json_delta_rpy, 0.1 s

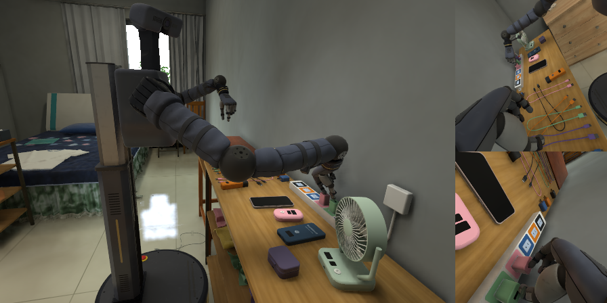R 658 -304 83, 42 -12 -90, 1 99 -12, 20, tips 15 21 124, 15 68 124, 6 43 74, -9 40 66, -21 39 59. L 396 273 273, 0 0 -100, -29 96 -1, 28, tips 16 -17 124, 15 -76 126, 6 -43 74, -10 -41 65, -22 -39 59. Base. Camera 139 -950 442, 21 94 -28, 98 -21 3

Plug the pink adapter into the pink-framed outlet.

{"right": {"position": {"x": 0.0, "y": 0.1, "z": 5.5}, "grip": 0.27, "index": {"index_x": 0.0, "index_y": 1.2, "index_z": 0.2}}, "left": {"position": {"x": 5.6, "y": -5.9, "z": -4.6}, "rotation": {"roll": -0.2, "pitch": -0.7, "yaw": -0.5}}}
